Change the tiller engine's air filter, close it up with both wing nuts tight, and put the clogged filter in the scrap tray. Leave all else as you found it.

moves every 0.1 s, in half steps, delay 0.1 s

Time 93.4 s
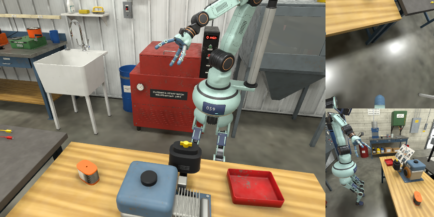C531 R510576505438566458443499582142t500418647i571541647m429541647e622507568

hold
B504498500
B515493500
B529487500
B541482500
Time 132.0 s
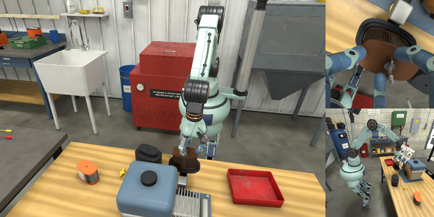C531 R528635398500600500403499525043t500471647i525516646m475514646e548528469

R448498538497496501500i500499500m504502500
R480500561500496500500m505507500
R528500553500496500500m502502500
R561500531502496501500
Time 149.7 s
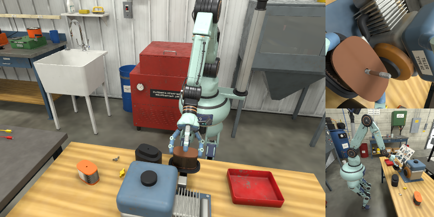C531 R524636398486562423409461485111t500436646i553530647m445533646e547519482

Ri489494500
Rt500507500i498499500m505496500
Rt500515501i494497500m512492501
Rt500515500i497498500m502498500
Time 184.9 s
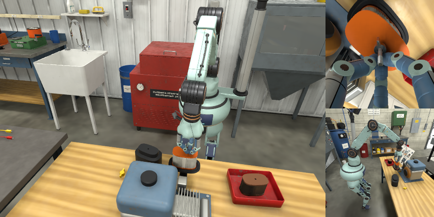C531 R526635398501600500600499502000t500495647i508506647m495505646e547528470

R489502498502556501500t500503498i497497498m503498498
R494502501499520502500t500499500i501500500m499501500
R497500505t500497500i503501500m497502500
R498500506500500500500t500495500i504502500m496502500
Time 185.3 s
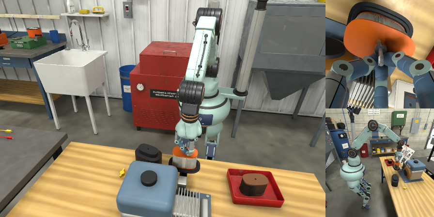C531 R524635398500600500595500468002t500494647i509508647m494507646e546529469

R498500506t500481499i515507499m485507500
R498498506t500474499i521510499m477510500
R500498507t500473498i518508499m482508500
R500498507t500490500i506502500m492503500
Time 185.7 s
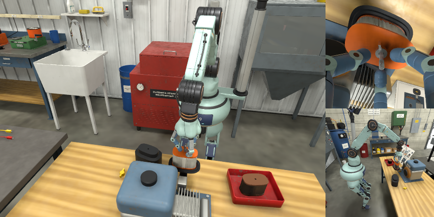C531 R524635399500600500595500468038t500473646i524514646m478514646e546528470

R499500509t500501501i499499500m500499500
R499500509
R499498509t500504500i498499500
R502498508t500502500
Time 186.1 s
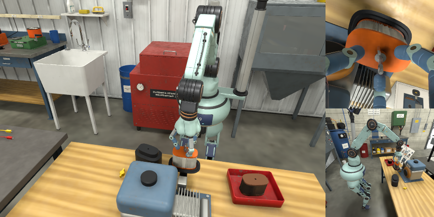C531 R524634401500600500595500468044t500470646i526515646m474515646e546527471

R519498507
R533498511
R511498528500504500500
R474500538500510500500
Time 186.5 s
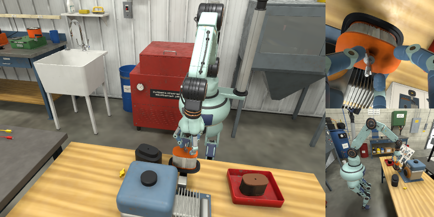C531 R528634403500600500595500468043t500470646i526515646m475514646e548525473

R449500513500512500500
R446500478501512498500
R469502448502512501500m499496500
R502502437502512501500
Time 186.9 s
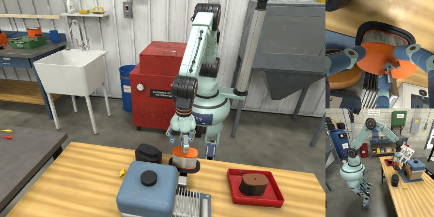C531 R519634403501600500591499460044t500471646i526515646m476518646e545525474

R540502459500512500500m499498500
R561500489497512501500i496502500
R554500527499512502500i495507500m500499500
R525500554500510500500
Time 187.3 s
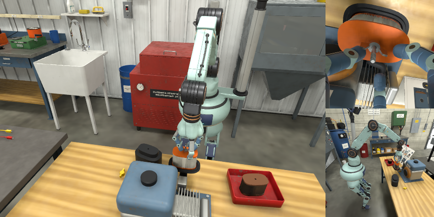C531 R528634397500600500588500452043t500471646i526513646m475515646e547529469

R486500560501512498500i499501500
R454498542500512500500t500501500
R443500500500512500500
R450502464500512500500
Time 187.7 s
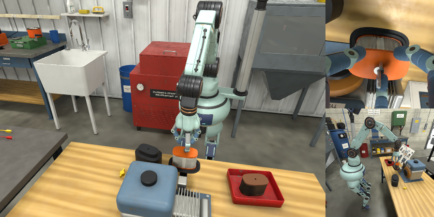C531 R523634407500600500584500445044t500471646i525515646m477521647e547523475

R477502443500512500500m495492501
R516502444500512500500
R551500468500512500500m500499500
R565500498499512502500
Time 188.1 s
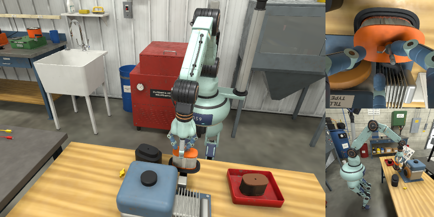C531 R521634397501600500578500438043t500471647i529508646m474514647e544529469

R544500535499512502500i497504500
R514500561500510500500i499501500
R476500556501512498500
R447498528501512498500i500499500
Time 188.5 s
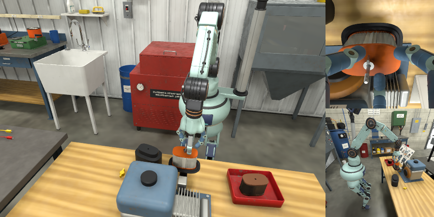C531 R528634405500600500573500432043t500471647i525515647m475514647e549524474

R442502487501512498500
R454504457502512501500
R493502444502512501500m497495500
R532500449499510502500i500501500m499499500
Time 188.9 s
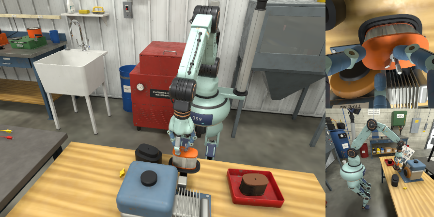C531 R518634401500600501566500425044t500471647i529511647m475515647e544527472

R555500476497512501500i496503500
R561500512500512500500i497505500m500501500
R535500546500512500500i498502500
R504500564500512500500i499502500
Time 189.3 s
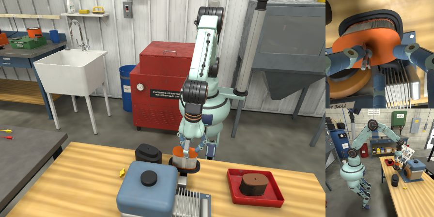C531 R528634399500600500560500420043t500470647i526513647m475514647e548528470

R466498547500512500500
R445500515500510500500
R468502482501506498500m500496500
R504502464
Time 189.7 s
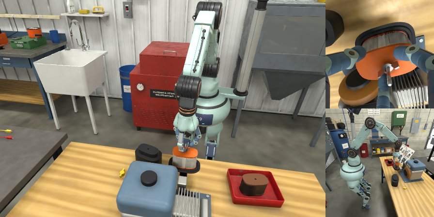C531 R522634406500600500554500416043t500471647i525515647m476519647e547524475

R515500472m499497500
R509500489m499498500
Rm499499500
hold
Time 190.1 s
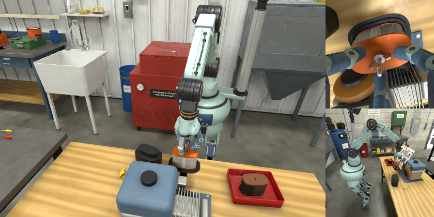C531 R524634402500600500553500415042t500471647i525515647m475514647e546527472

R500500504
R499500521
R495500535499502502500
R474500512499506502500
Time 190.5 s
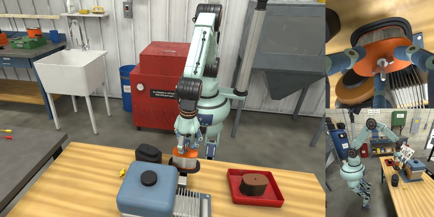C531 R524634405500600500553500415043t500471647i525515647m475514647e546525473

R459500479500510500500
R482502451503510499500
R518502441502512501500
R551500464499512502500i497503500
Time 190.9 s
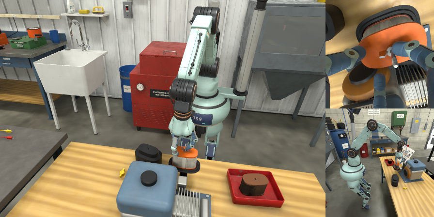C531 R519634400500600501548501412043t500471647i529507646m474515647e544528471

R564500500497512501500i495505500
R543500541498512499500i498501500
R515500566501512498500i499501500
R473498554500512500500
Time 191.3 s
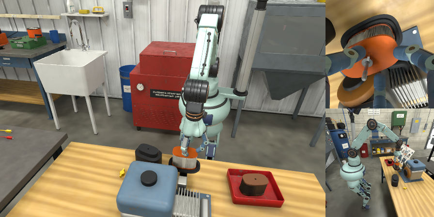C531 R529635402500600500539500408043t500471647i525514647m474515647e548526471

R442500525500512500500
R440502483502512501500m499496500
R460502451502512501500m498493500
R505502439500512500500m500498500
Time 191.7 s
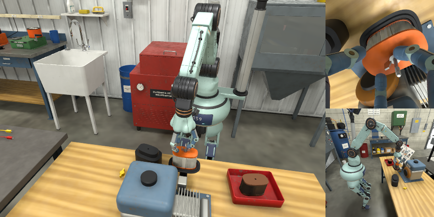C531 R519634404500600500531500405043t500471647i527512647m475516647e545525474

R542502448500512500500i496502500
R558500487499512502500i495506500
R553500529499512502500
R526500559498514499500i499501500
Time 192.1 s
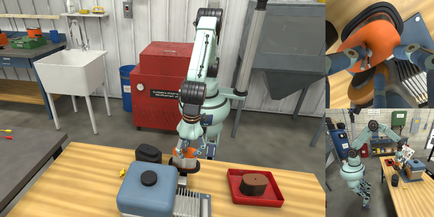C531 R528635399499600500522500402042t500471647i525514647m475514647e548527470

R488500561498512499500
R451500533501512498500
R433502501503512499500m499496500
R452502463502512501500m498495500
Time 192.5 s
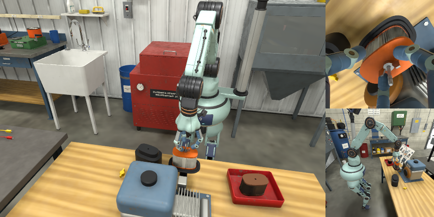C531 R523635406500600500514500401043t500471647i525514647m476518647e547524475

R489500439500512500500m499498500
R528500444500512500500
R555502469499512502500i495508500
R556500516499512502500
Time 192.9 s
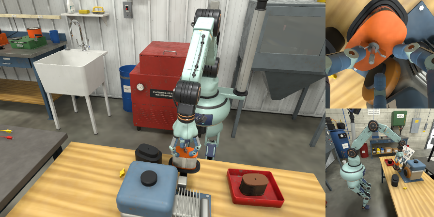C531 R523635397500600501505501400043t500470647i526514647m475515647e545530469

R543500551498514499500i500501500
R500498559498512499500i501499500
R460500545500512500500
R438502513503512499500m499496499
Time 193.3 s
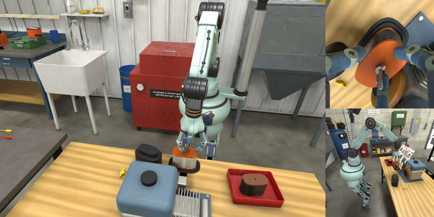C531 R527635405500600499497499400043t500471647i525515647m479521647e549524474

R441502477501512498500
R476500447500512500500m499498500
R513500435501512503500i496502499m499499500
R546502458501512503500i496506500
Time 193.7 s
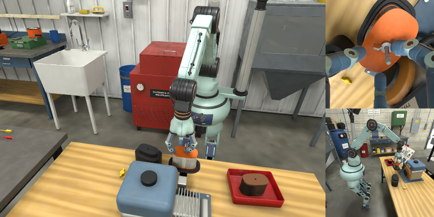C531 R519634400500600500488500401043t500471647i529510647m475515647e544528471

R559502497500512500500i497503500
R527500524498508499500i499502500
R486500534
R476498523
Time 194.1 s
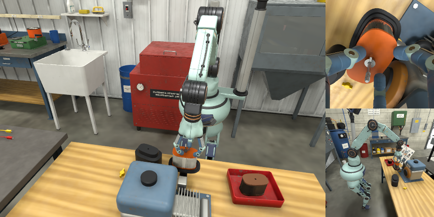C531 R526635400500600500481500402042t500471647i525514647m475514646e547528470

hold
hold
hold
hold
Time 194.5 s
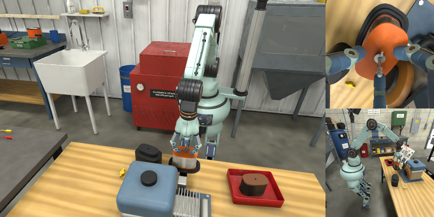C531 R524635402500600500481500402042t500471647i525514646m475514646e546527472

R499502502500488500500
R499504502500478500500
R501502498500474500500
R504500498500474500500t500506500i495497500m505497500
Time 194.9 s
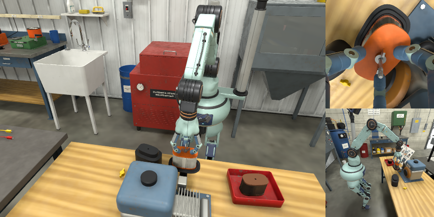C531 R524635402500600500492500400042t500471647i525514646m475514646e546527472

R505500496500486500500t500502499i497499499m503499499
R507500497500502500500t500509497i488494496m511493496
R508500495500518500500t500505500i496498500m504498500
R506500494500530500500t500502501
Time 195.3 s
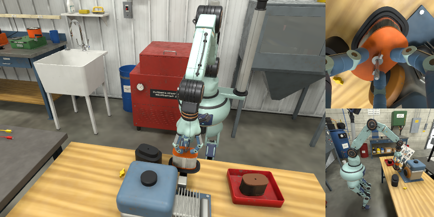C531 R525635401500600500497500400028t500477645i518511645m481511645e547527471

R502500494500546500500t500501502i500500502m500500502
R498500496500558500500t500500501
R495502497500564500500t500509496i489493495m511494495
R495502497500566500500t500518492i479488488m521488488
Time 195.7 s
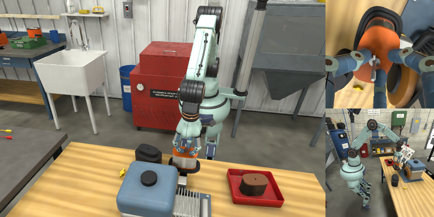C531 R525635400500600500461500408026t500479647i517510646m483511646e547527471

R494500498500568500500t500518491i479488487m521486487
R494498498499566502500t500510495i492495495m509493494
R495498497499564502500t500508497i497500500m506495498
R495498497499566502500t500505499i500502502m502497500
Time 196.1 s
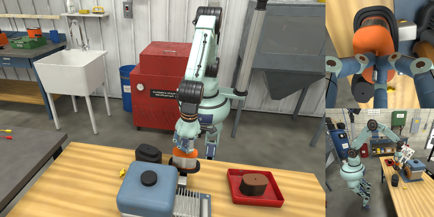C531 R524635400500600500421500438002t500486644i505500639m494505641e546528470

R492498497500566500500t500504499i502503503m500498501
R492500497500566500500t500502499i503504503m497499501
R494500498499564502500t500501499i504505503m495500501
R493500500499566502500t500501500i504505503m494501502
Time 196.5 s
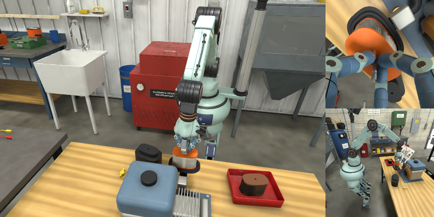C531 R523635400500600500401500483007t500484646i508503643m494506643e546528470

R493500500500566500500t500501500i504504502m493501503
R493502500500566500500t500501500i504502502
R496502500499560502500i503502501m492501503
R496502500499554502500t500502499i503501501
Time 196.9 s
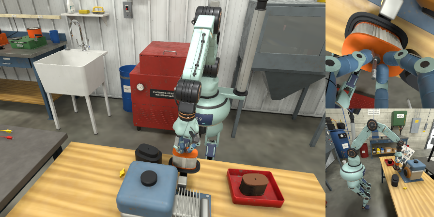C531 R522635401500600500405500531013t500481647i512507645m494508643e546528471

R496502500499552502500t500502499m491501503
R494502498500550500500
R494502498500550500500
R493502500499550502500i501501500m489499504
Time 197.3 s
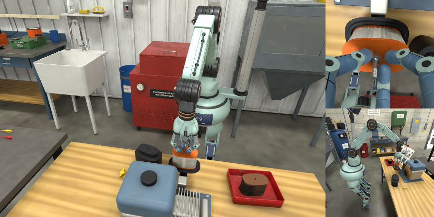C531 R522635402501600500423500564016t500480647i514508646m495509642e546527471

R493502500499552502500
R493504500499548502500i499500500m489499504
R494504498499530502500t500505498i498499499m491498503
Rt500506498i497498499m491497504
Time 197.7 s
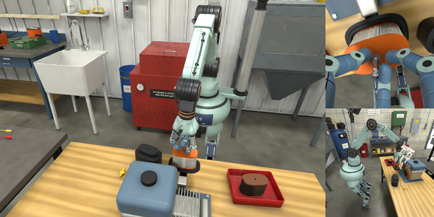C531 R523635402500600500449500586017t500479647i515509646m497510641e546527472

Rm491497504
R490502496500504500500t500506498i498499499
Rm490497504
Rt500505498i501500500m489497504
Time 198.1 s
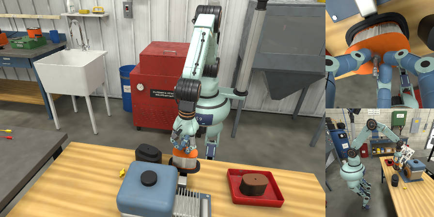C531 R523635402501600500451500587015t500479647i512507645m498511641e546527472

R490504496499498502500i501501501m490499504
R492502495499478502500t500502499i504502501m487501504
R494502494499458502500t500496500i509505502m482504505
R496502495499450502500t500492500i511507502m480505505
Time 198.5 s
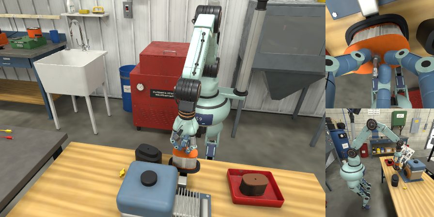C531 R522635402500600500441500581017t500479647i514508645m495510642e546527472

R499498497500450500500t500492500i509506501m481507505
R504478498500464500500m485504502
R501456498500482500500m492501501
R500444500500494500500t500500499m498499500
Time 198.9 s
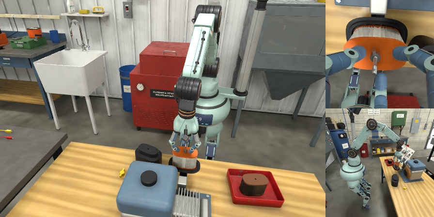C531 R522632401500600500419500559043t500471647i524514647m475516647e546526472

R496444502499496502500t500495500i506503500m496501500
R483464515493494507500t500483500i516509500m487507500
R467490529484488514500t500472500i525514500m477513500
R451512540474480522500t500465500i531518500m470518500
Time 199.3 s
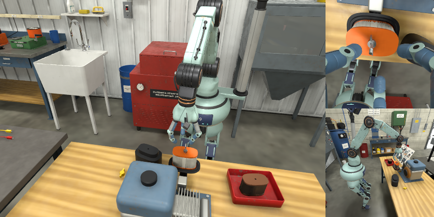C531 R520622403496600496417499555062t500460647i533519647m466519647e547522477

R444524547470472529500t500470499i528516499m473516499
R442532551466464535500t500482499
R444534552464460539500t500492499m491505499
R445536550464462539500t500498500
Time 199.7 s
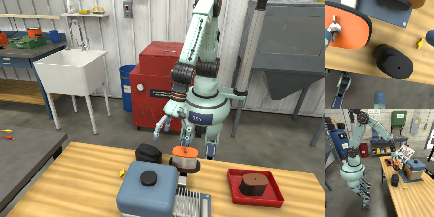C531 R507628412479593469407490535131t500426646i563537647m437536647e549514490

R444538547468466536500t500499500
R443540549470470536500
R440540550473474532500
R441542548476482527500
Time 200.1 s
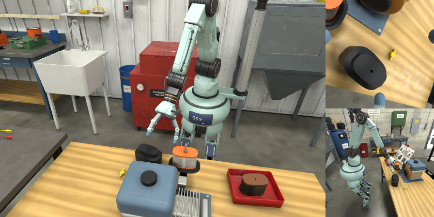C531 R494636422467575442406471516135t500425646i565538646m435538647e544514493

R448540541480490520500
R470524526489496514500
hold
R500500500499500502500
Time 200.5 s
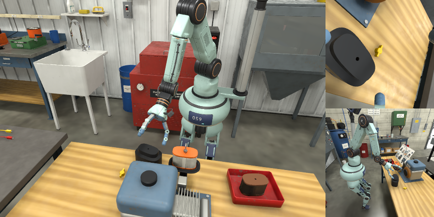C531 R486642429463563432409461513135t500425646i565538646m435538647e531520489

hold
hold
R492520490
R488538481
